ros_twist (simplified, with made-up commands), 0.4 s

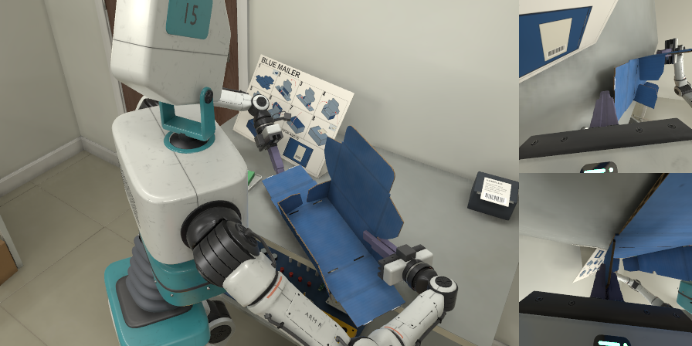R 507 -95 73, 0 98 -20, -100 0 0, 3. L 436 270 28, -1 -76 -65, -1 -65 76, 0. Base. Camera -132 -753 951, 34 72 -61, 91 -42 1

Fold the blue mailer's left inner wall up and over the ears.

right_twist: {linear: {x: 0.000, y: 0.014, z: -0.057}, angular: {x: -0.25, y: 0.01, z: 0.00}}
right_gripper: {position: 0.004}
left_twist: {linear: {x: 0.001, y: -0.049, z: 0.075}, angular: {x: 0.12, y: 0.00, z: 0.00}}
left_gripper: {position: 0.000}
cmd_vel: {linear: {x: 0.000, y: 0.000}, angular: {z: 0.000}}
